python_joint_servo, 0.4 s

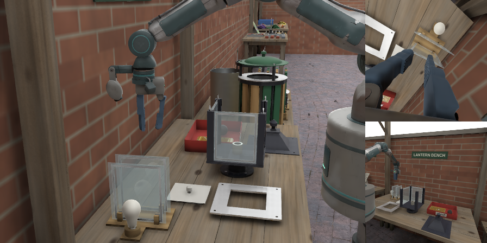R joints -19 52 69 0 58 85, 687 223 319, 1 1 -100, 92 39 1, 30. Torso joints 327. Base. Camera 169 1272 684, 34 -90 -29, -94 -35 -1
arm.servo_j([-0.326, 0.916, 1.196, 0.006, 1.018, 1.490])
arm.gripper.move(0.030)
torso.move(0.327)
base.move(0.000, 0.000, 0.000)

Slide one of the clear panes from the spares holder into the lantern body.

arm.servo_j([-0.297, 0.967, 1.151, 0.006, 1.018, 0.591])
